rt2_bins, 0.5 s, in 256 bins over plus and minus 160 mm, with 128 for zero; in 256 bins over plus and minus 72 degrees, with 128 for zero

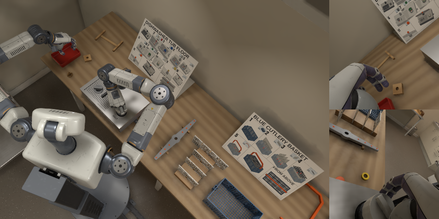R 398 -58 148, 0 0 -100, -70 -71 0, 52, tips 15 14 124, 24 80 126, 6 80 125, -10 43 56, -22 42 51. L 577 330 218, 0 0 -100, -88 47 0, 46, tips 15 -16 124, 24 -78 125, 6 -77 125, -10 -40 66, -21 -39 59. Base. Camera -139 -394 1478, 41 7 -91, 34 -94 8

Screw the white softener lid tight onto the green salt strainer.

0 128 128 109 128 128 128 157 128 128 128 128 128 128 128 128 128 128 128 128 128 128 128 128 128 128 128 128 128 133 128 128 128 128 128 128 128 128 128 128 128 128 128 128 128 128 128 128
